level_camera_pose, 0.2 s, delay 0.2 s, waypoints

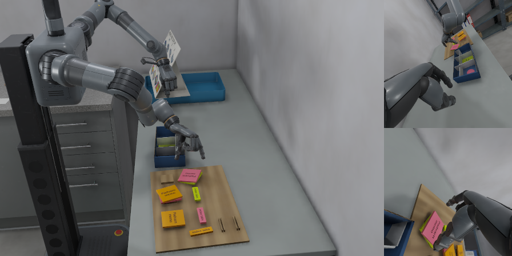R -31 816 1284, 3 87 -48, 95 -18 -26, 62, tips 17 -7 124, 28 99 125, 6 44 75, -13 40 66. L -138 738 1737, 4 100 -7, -46 8 88, 10, tips 17 -28 124, 25 -65 125, 6 -44 75, -13 -40 67. Base. Camera 909, -1 47 88, 100 3 0
R492704571503587452595482474062t500500500i500500500m500500500r500500500 L465684684504600493454508588010t500500500i500500500m500500500r500500500 B500500500

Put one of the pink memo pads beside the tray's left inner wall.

R494705568497585448592481465062m500500499 L465684684504600493454509588010m500500501r500499499
